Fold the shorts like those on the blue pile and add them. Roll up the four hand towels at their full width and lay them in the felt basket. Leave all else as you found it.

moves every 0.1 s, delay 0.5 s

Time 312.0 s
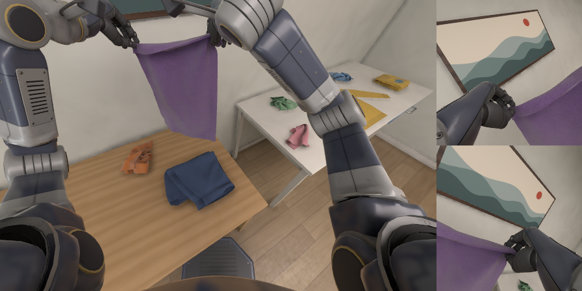C551 R497535368481580556503443582000t516551620i527557626m504554624r487550622l472552610e568556317 L440535369520581556502556417000t518453621i523438627m503444625r487450622l472448609e394574295 E500552

hold
hold
hold
hold
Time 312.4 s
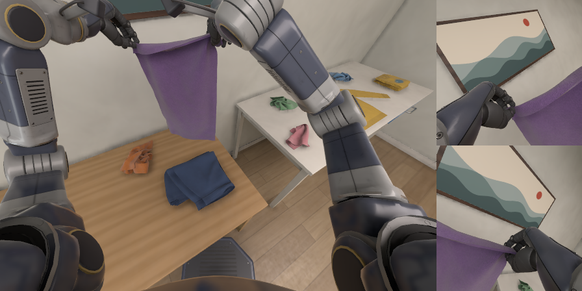C551 R497535368481580556503443582000t516551620i527557626m504554624r487550622l472552610e568556317 L440535369520581556502556417000t518453621i523438627m503444625r487450622l472448609e394574295 E500552

hold
hold
hold
hold
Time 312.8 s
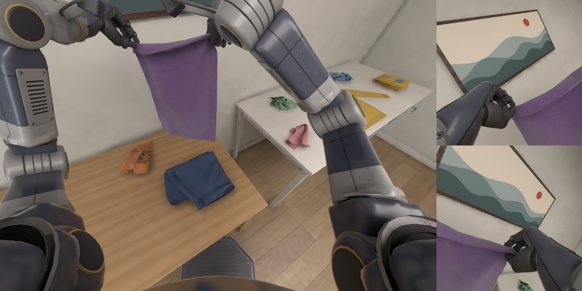C551 R497535368481580556503443582000t516551620i527557626m504554624r487550622l472552610e568556317 L440535369520581556502556417000t518453621i523438627m503444625r487450622l472448609e394574295 E500552

hold
hold
hold
hold
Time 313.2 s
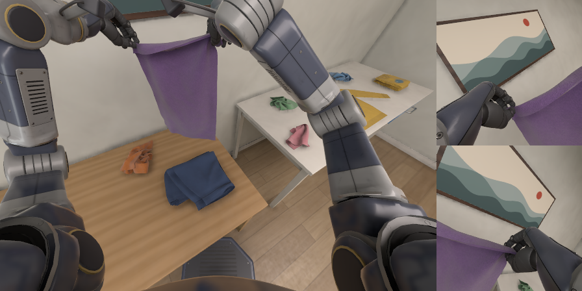C551 R497535368481580556503443582000t516551620i527557626m504554624r487550622l472552610e568556317 L440535369520581556502556417000t518453621i523438627m503444625r487450622l472448609e394574295 E500552

hold
hold
hold
hold
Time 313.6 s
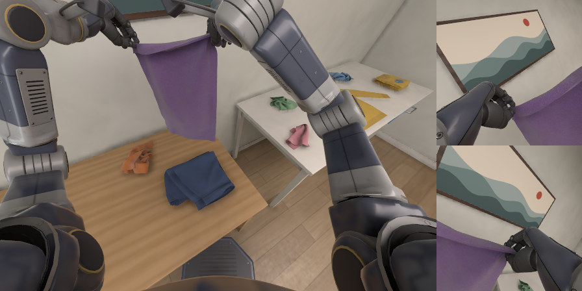C551 R497535368481580556503443582000t516551620i527557626m504554624r487550622l472552610e568556317 L440535369520581556502556417000t518453621i523438627m503444625r487450622l472448609e394574295 E500552

hold
hold
hold
hold
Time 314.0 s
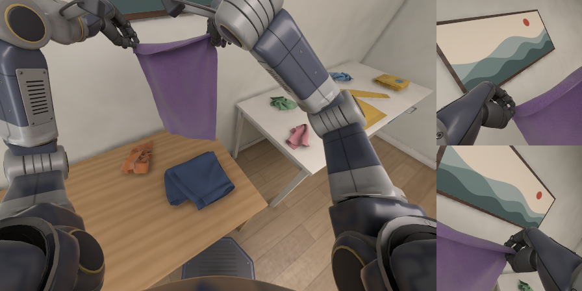C551 R497535368481580556503443582000t516551620i527557626m504554624r487550622l472552610e568556317 L440535369520581556502556417000t518453621i523438627m503444625r487450622l472448609e394574295 E500552

hold
hold
hold
hold
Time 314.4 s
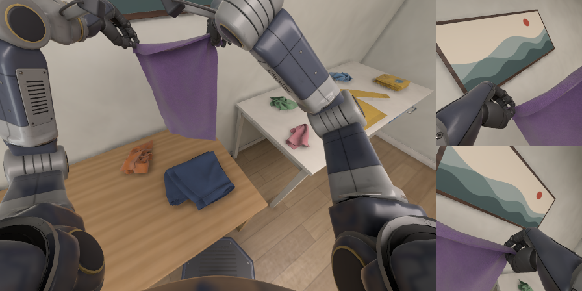C551 R497535368481580556503443582000t516551620i527557626m504554624r487550622l472552610e568556317 L440535369520581556502556417000t518453621i523438627m503444625r487450622l472448609e394574295 E500552

hold
hold
hold
hold
B499502501
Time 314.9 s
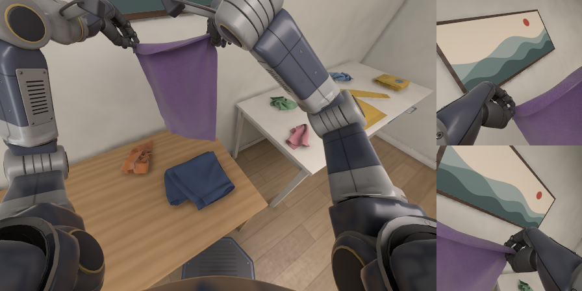C551 R497535368481580556503443582000t516551620i527557626m504554624r487550622l472552610e568556317 L440535369520581556502556417000t518453621i523438627m503444625r487450622l472448609e394574295 E500552

Li497527489 B497507504
B495514508
B492520512
Lr500501500l500501500 B488527515
Li499528488 B485534519
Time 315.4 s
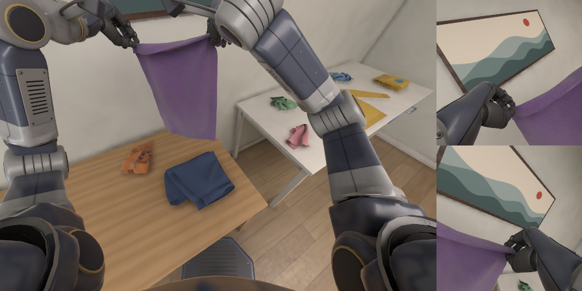C551 R497535368481580556503443582000t516551620i527557626m504554624r487550622l472552610e568556317 L440535369520581556502556417000t518453621i523438627m503444625r487450622l472448609e394574295 E500552

L497499497 B483539522
B481544526
Lm502512494 B479548528
Lt502473484i497527488 B478552530
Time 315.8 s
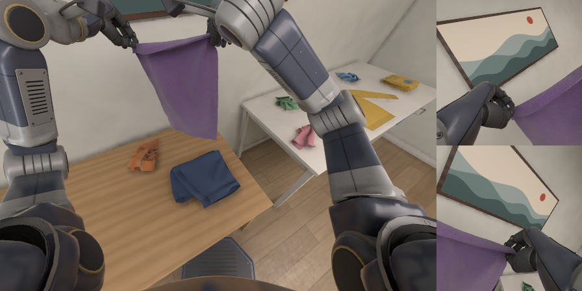C551 R496535368481580556504443582000t516551620i527557626m504554624r487550622l472552610e569556317 L440535369520581556502556417000t517453621i520438627m503445625r487450622l472448609e394574296 E500552

B476556533
R499499498 B474559535
B473561536
B472562536
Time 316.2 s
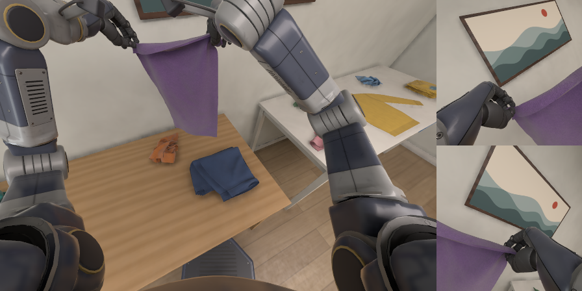C551 R496535368481580556503443582000t516551620i527557626m504554624r487550622l472552610e568556317 L440535369520581556502556417000t518453621i523439627m503444626r487451622l472449609e393574295 E500552

B472563536
B472563536
B473562536
B473560536
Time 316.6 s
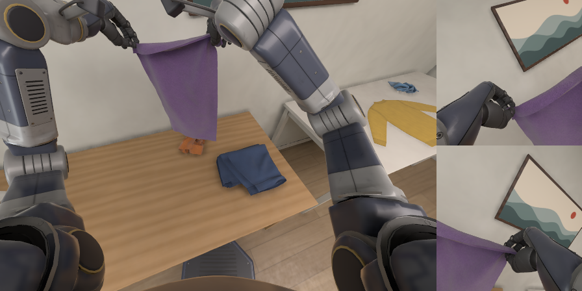C551 R496535368481581556503443582000t516551620i527557626m504554624r487550622l472552610e573556317 L440535369520581556502556417000t518453621i522439627m504444626r487451622l472449609e398574297 E500552

B474558534
B476555532
B478551530
B480547528
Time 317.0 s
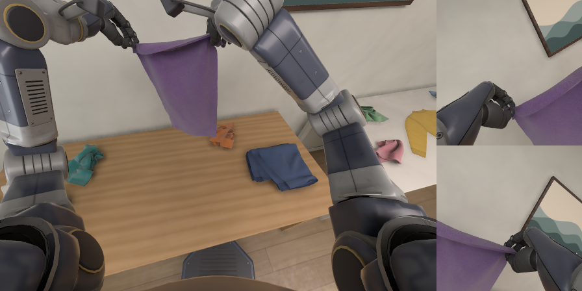C551 R496535368481581556503443582000t516551620i527557626m504554624r487550622l472552610e568556317 L440535369520581556502556418000t518453621i522439627m504444626r487451622l472449609e394574295 E500552

B482542524
B484537521
B487531518
B490525515
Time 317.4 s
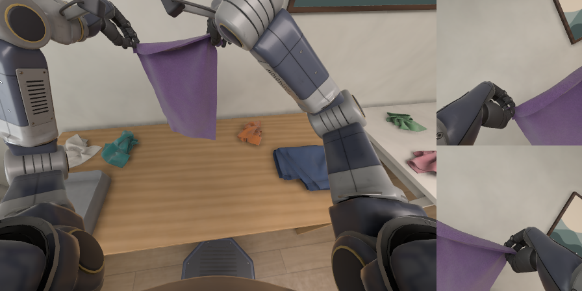C551 R497535368481581556503443582000t516551620i527557626m504554624r487550622l472552610e573556318 L440535369521580556502556418000t517453621i522439627m504443626r487451622l472449609e398574298 E500552

L503499499500499501500 B492518511
B495512506
B498505502
hold
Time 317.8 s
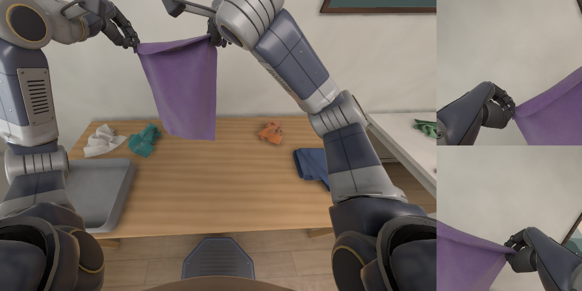C551 R497535368481581556503443582000t516551620i527557626m504554624r487550622l472552610e572556317 L440535369520581556502556417000t517453621i522439627m504443626r487451622l472449609e397574297 E500552

hold
hold
hold
hold
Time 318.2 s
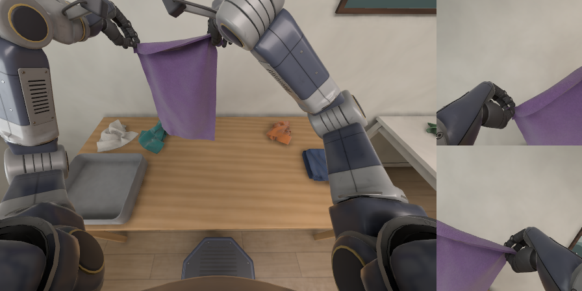C551 R497535369481581556503443582000t516551620i527557626m504554624r487550622l472552610e570556318 L440535369520581556502557418000t517453621i522439627m504443626r487451622l472449609e395574296 E500552

R500500498 L500499498
R502503499e501505500 L502503499e501504501
R503510499e500511500 L503510499e501511501
R502517499e500518500 L502517499e501518501
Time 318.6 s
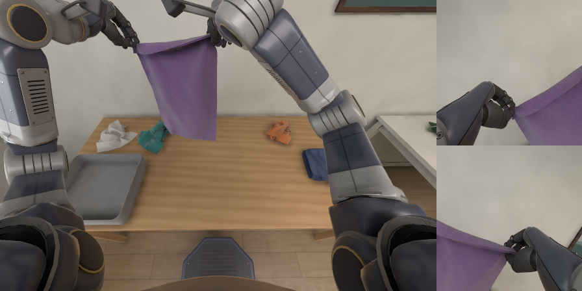C551 R496535368481581556504443582000t516551620i527557626m504554624r487550622l472552610e568556317 L440535369519581556502556417000t517453621i522439627m504443626r487451622l472449609e393574295 E500552

R501522499e500523500 L501522499e501523500
R501525499e501525500 L500524499e501525499
R501521498e501522500 L500520498e500521500
R501519498e500521500 L501519498e500520500
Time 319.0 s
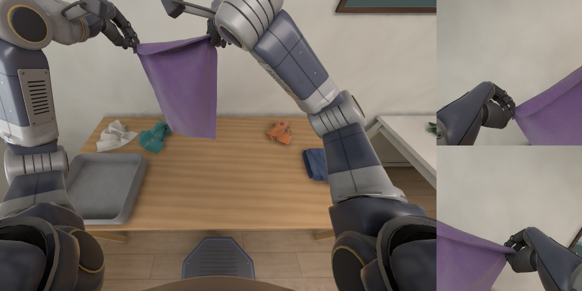C551 R497535369481580556503443582000t516551620i527557626m504554624r487550622l472552610e569556317 L440535369519581556502556418000t517453621i522439627m504443626r487451622l472449609e394573296 E500552

R501517498e500519500 L502518498e501519501
R501517498e500519500 L502517498e501519501
R501517499e500519500 L501517499e501518501
R501519499e500520500 L501518499e500519500
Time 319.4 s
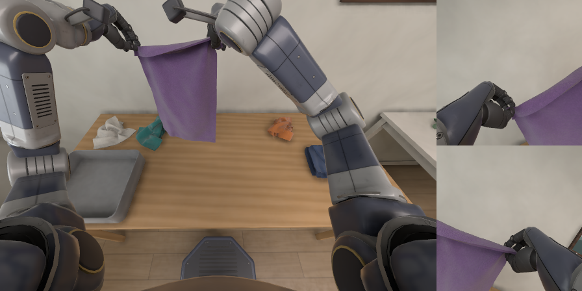C551 R497537369481581556503443582000t516551620i527557626m504554624r487550622l472552610e569557317 L440537369519581556502556417000t517453621i522439627m504443626r487451622l472449609e394576295 E500552

R501518498e500519500 L501518499e500519500
R501517498e500518500 L501517498e500518501
R501515498e499518500 L501516498e501517502
R501512499e499515500 L501511498e501513503
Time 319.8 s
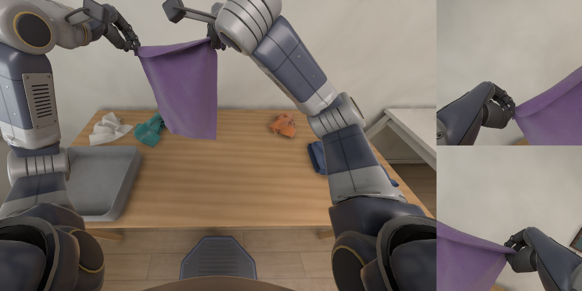C551 R497536369481580556503443582000t516551620i527557626m504554624r487550622l472552610e569556317 L440537369519581556502557418000t517453621i522439627m504443626r487451622l472449609e394575295 E500552

R501505499e500507500 L501504499
Re500502500
hold
hold
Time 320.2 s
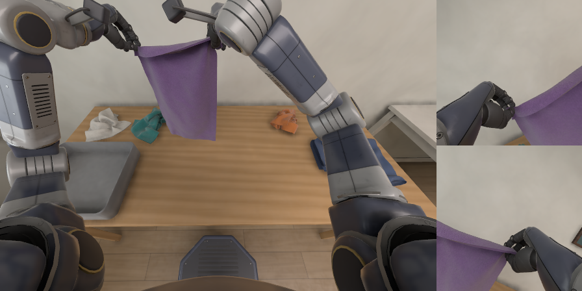C551 R497536369481581556503443582000t516551620i527557626m504554624r487550622l472552610e569556317 L440537369519581556502556417000t517453621i522439627m504443626r487451622l472449609e394574295 E500552

hold
hold
hold
hold
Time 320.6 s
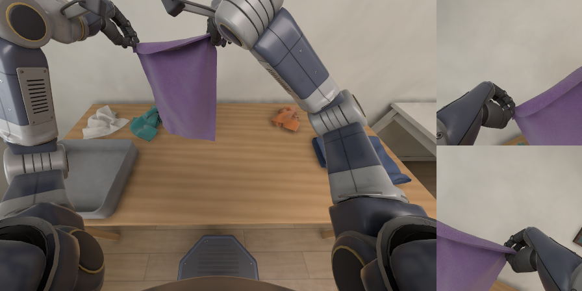C551 R497535369481581556503443582000t516551620i527557626m504554624r487550622l472552610e568556317 L440535369519581556502556418000t517453621i522439627m504443626r487451622l472449609e394574296 E500552

hold
hold
hold
hold
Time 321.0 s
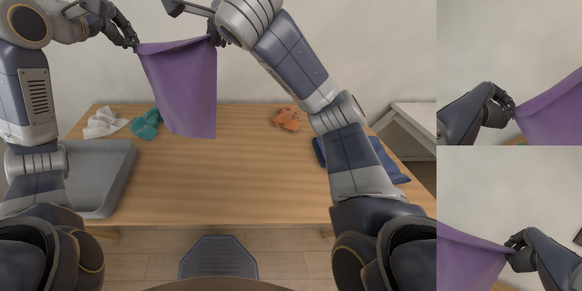C551 R497535369481581556503443582000t516551620i527557626m504554624r487550622l472552610e568556317 L440535369519581556502556417000t517453621i522439627m504443626r487451622l472449609e394574296 E500552

hold
hold
hold
hold
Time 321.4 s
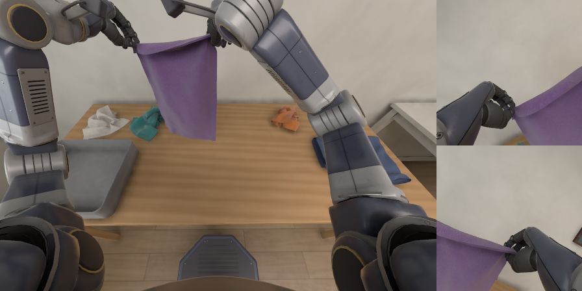C551 R497535369481581556503443582000t516551620i527557626m504554624r487550622l472552610e568556317 L440535369519581556502556417000t517453621i522439627m504443626r487451622l472449609e394574296 E500552

hold
hold
hold
hold
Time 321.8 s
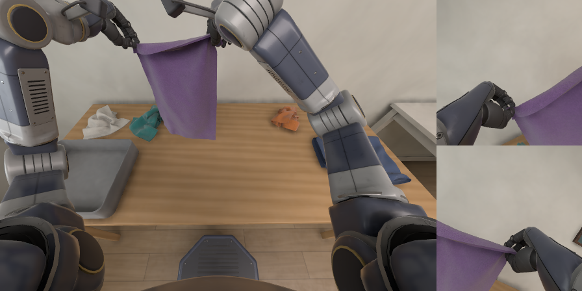C551 R497535369481581556503443582000t516551620i527557626m504554624r487550622l472552610e568556317 L440535369519581556502556417000t517453621i522439627m504443626r487451622l472449609e394574296 E500552

hold
hold
hold
hold
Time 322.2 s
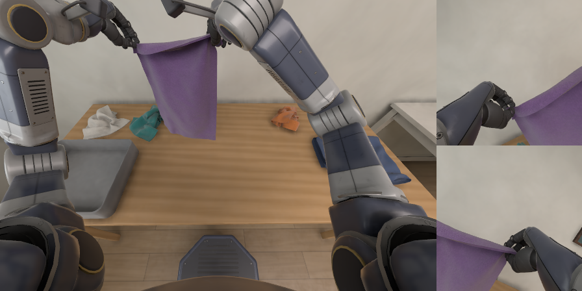C551 R497535369481581556503443582000t516551620i527557626m504554624r487550622l472552610e568556317 L440535369519581556502556417000t517453621i522439627m504443626r487451622l472449609e394574296 E500552

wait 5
R511501486499498502500 L510501486499502499500
R521502474497496503500 L519502475497504497500
R526502470497496503500 L523501470497504497500
R525503471497496503500 L524501470497505497500
R524504471496496503500 L523502471497505497500
R523503472496495503500e519511492 L522503473496505497500e501499503
R522503472496495503500e519510491 L521503472496505497500e501497503
R523503471497496503500e524506488 L521503471496505496500e503497504
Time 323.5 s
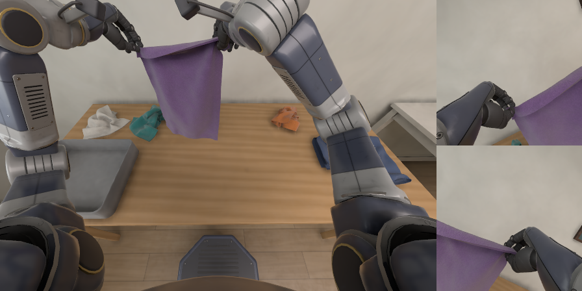C551 R502536362477581553502445584000t516551620i527557626m504554624r487550622l472552610e572559316 L445536362524582553501554416000t517453621i522439627m504443626r487451622l472449609e394575296 E500552

R524503471497496503500e532500483 L522502471496505496500
R524502471496495503500e536498479 L522502471497505497500
R523503471496495504500e537498475 L522502471497505497500e498490500
R521504471496496503500e536499472 L520503472496505497500e493487497
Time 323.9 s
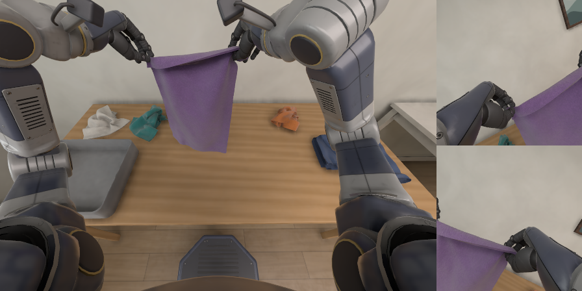C551 R512537349470582548499450586000t516551620i527557626m504554624r487550622l472552610e580564313 L455537350531583547497550414000t517453621i522439627m504443626r487451622l472449609e395574297 E500552

R513505473497496502500e528498476 L512505474497504498500e490491492
R504507475497496501500e520497481 L503508475497503499500e487496488
R499508475497497501500e516496484 L498509475497503499500e487501487
R499508475497497501500e510499489 L498508475497504499500e488502487
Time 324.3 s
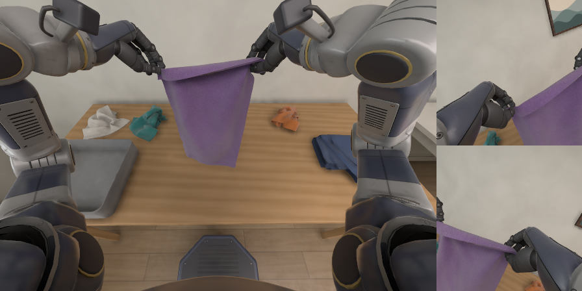C551 R520539338463583543496453588000t516551620i527557626m504554625r487550622l472552610e593565306 L463539339538583541493547412000t518453621i522439627m504443626r487451622l472449609e397572299 E500552

R500508475497496501500e506503493 L499508475497504499500e487501484
R500509477497496501500e508502490 L500509477497503499500e490503487
R500514485e512505485 L500514485e495512491
R500519496e508512486 L500519495
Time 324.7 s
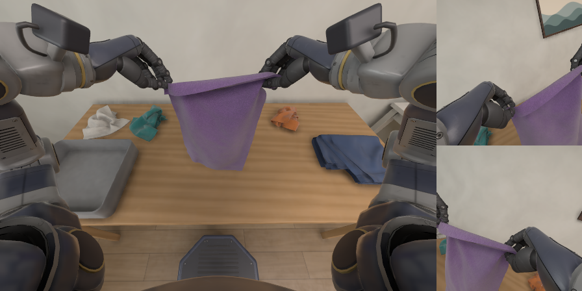C551 R526542325458583536492457590000t516551620i527557626m504554625r487550622l472552610e606563296 L469542326543584534489542410000t518453621i522439627m504444626r487451622l472449609e392568296 E500552

R500518506500501499500e503516494 L500518506500499501500
R500514513501503498500 L501514514500498502500
R500513516501503498500 L501513516500497502500
R500513516501503498500 L500513516501497502500
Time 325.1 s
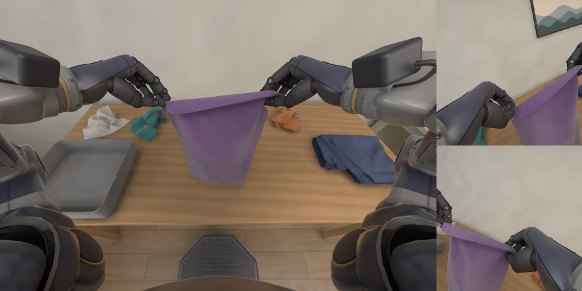C551 R525546315455584531489461591000t516551620i527557626m504554625r487550622l472552610e610563291 L469546316546584529486539409000t518453621i522439627m504444626r487451622l472449609e387568290 E500552

R500516518501503498500 L501516517502497502500
R500520520501503498500 L501520520502497502500
R500522521501502498500 L501522521501498502500
R500521520501502498500e499518494 L500521520501498502500
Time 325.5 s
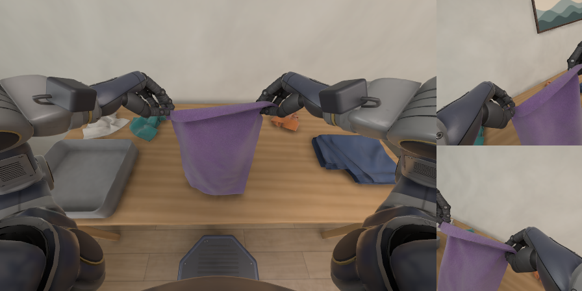C551 R525554319458585532491460591000t516551620i527557626m504554625r487550622l472552610e612568288 L469554320543585530487539409000t518453621i522439627m504444626r487451622l472449609e387576288 E500552

R500513512 L500512512
hold
R501499498501500500500 L500499498
hold
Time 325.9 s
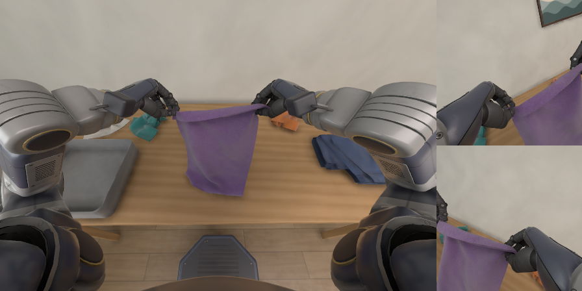C551 R526562328461586535493460591000t516551620i527557626m504554625r487550622l472552610e611574287 L469562329539586533489540409000t518453621i522439627m504444626r487451622l472449609e389583287 E500552

hold
hold
hold
R499499499 L499500500
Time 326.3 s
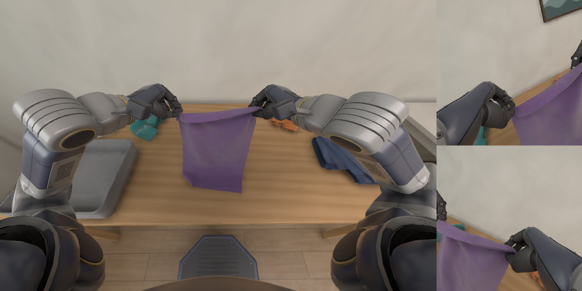C551 R526567333463586536494459591000t516551620i527557626m504554625r487550622l472552610e610579285 L469567334538586534490541409000t518453621i522439627m504444626r487451622l472449609e391589285 E500552

R499499499
hold
hold
R500509509501501499500 L500509509501499500500
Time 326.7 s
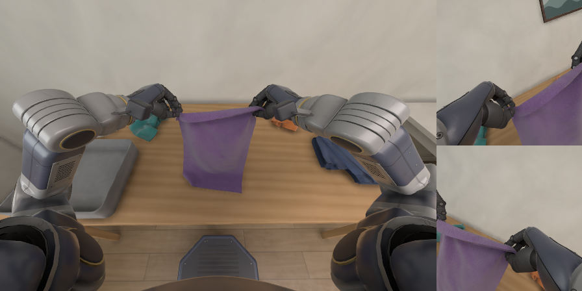C551 R526567333463586536494459591000t516551620i527557626m504554625r487550622l472552610e611580285 L469567334538586535490541409000t518453621i522439627m504444626r487451622l472449609e391589285 E500552

R500519519501502498500 L500519519501498501500
R499523523501502498500 L501523522501498502500e505517493
R500523522 L501522522501498502500e505515494
R500523521501502499500 L500522521502498502500e506515493
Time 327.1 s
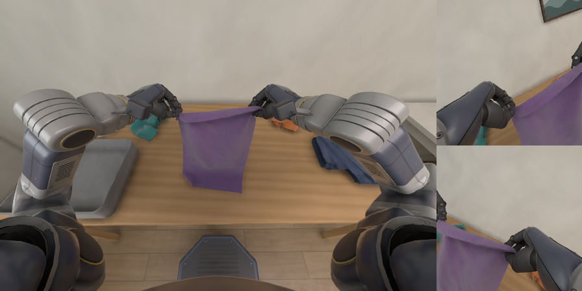C551 R526567333463586536494459591000t516551620i527557626m504554625r487550622l472552610e610580285 L469567334538586535490541409000t518453621i522439627m504444626r487451622l472449609e391589285 E500552

R500522521502502498500 L501522521502498502500
R500522521502502498500e496511497 L500522521502498502500
R500522522501502498500 L501522521501498501500
R501522522501502498500 L501522522501497501500
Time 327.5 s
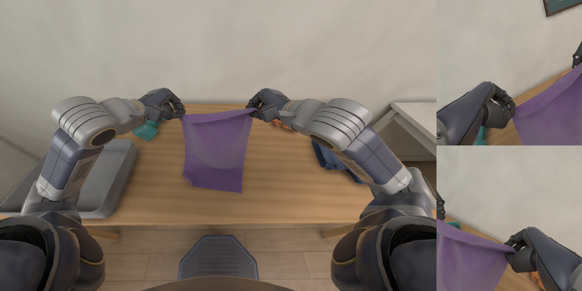C551 R525575341466586538495458591000t516551620i527557626m504554625r487550622l472552610e609585284 L469575342535586536491542410000t518453621i522439627m504444626r487451622l472449609e393594282 E500552

R500522521502502498500 L501522522501497502500
R500522521502503498500 L500522521502498502500
R500522522 L500522521502498502500
R500522522501502498500e493507501 L501522521501498502500e507506501
